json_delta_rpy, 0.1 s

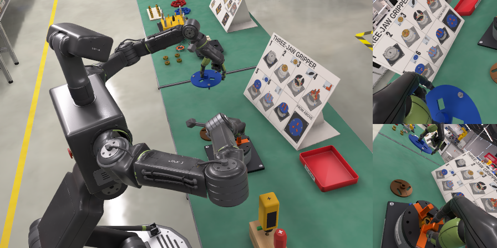R 431 -121 113, 10 9 -99, 73 67 13, 2, tips 16 35 124, 16 59 125, 7 45 63, -10 43 56, -22 42 51. L 563 230 152, -14 10 -99, -80 57 17, 48, tips 15 -4 125, 15 -90 126, 6 -45 63, -10 -43 56, -22 -42 51. Base. Camera -37 -978 1003, 27 73 -63, 89 -44 -12

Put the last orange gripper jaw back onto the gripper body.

{"right": {"position": {"x": 1.3, "y": 1.2, "z": -2.2}, "rotation": {"roll": -1.4, "pitch": 1.6, "yaw": 0.0}, "grip": 0.00}, "left": {"grip": 0.35}}
